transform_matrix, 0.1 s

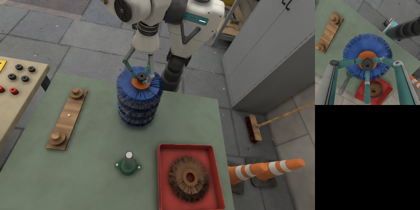R 369 -146 301, 0 0 -100, -23 97 0, 33, tips 0 -23 199, 20 11 199, -20 11 200. Base. Camera 785 -73 782, -54 3 -84, -22 96 17
matrix: -0.973 -0.231 0.003 0.369 -0.231 0.973 0.002 -0.146 -0.003 0.002 -1.000 0.301; gripper: 0.033; thumb: 0.000 -0.023 0.199; index: 0.020 0.011 0.199; middle: -0.020 0.011 0.200
base: 0.000 0.000 0.000

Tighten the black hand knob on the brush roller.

matrix: -0.993 0.118 0.002 0.368 0.118 0.993 0.003 -0.145 -0.002 0.003 -1.000 0.302; gripper: 0.018; thumb: 0.000 -0.014 0.196; index: 0.008 0.005 0.196; middle: -0.009 0.005 0.196
